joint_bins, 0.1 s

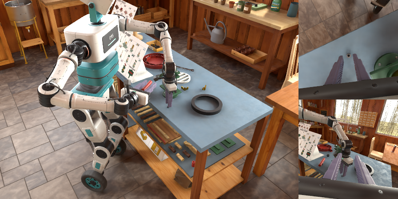R joints 65 81 -75 99 -10 62 -96, 443 -219 338, 16 98 -14, 99 -16 0, 40. L joints 85 13 -112 79 -91 66 -78, 481 49 35, 1 0 -100, -57 82 -1, 30. Torso joints 384. Base. Camera 785 -1251 1037, -26 77 -59, 95 31 -1

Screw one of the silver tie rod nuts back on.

128 128 128 128 128 128 128 79 126 127 127 127 127 127 128 60 128 128 128 128
